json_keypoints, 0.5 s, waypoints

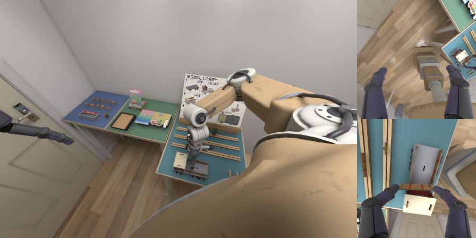R 253 -264 960, 0 0 -100, -75 66 0, 75, tips 0 -47 146, 0 45 147. L 376 162 1306, 0 0 -100, 0 -100 0, 126, tips 0 75 146, 0 -74 147. Base. Head -36 48. Camera 80 -47 1569, 54 -39 -75, -59 -81 0
{"right": {"points": [252.5, -263.5, 1079.8, 288.3, -294.9, 960.0, 217.3, -232.3, 959.7], "thumb": [0.0, -46.7, 146.0], "index": [0.0, 44.5, 146.7]}, "left": {"points": [376.6, 161.5, 1426.2, 376.4, 88.6, 1306.1, 376.4, 234.7, 1306.3], "thumb": [0.0, 74.6, 146.0], "index": [0.0, -74.0, 146.6]}, "base": [0.0, 0.0, 0.000], "head": [-0.627, 0.838]}

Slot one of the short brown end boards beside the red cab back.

{"right": {"points": [252.0, -240.4, 1061.9, 277.4, -271.6, 942.0, 225.9, -210.8, 941.7], "thumb": [0.0, -34.5, 145.1], "index": [0.0, 26.6, 144.8]}, "left": {"points": [376.3, 161.8, 1426.0, 376.2, 88.8, 1306.0, 376.2, 234.9, 1306.0]}, "head": [-0.626, 0.838]}
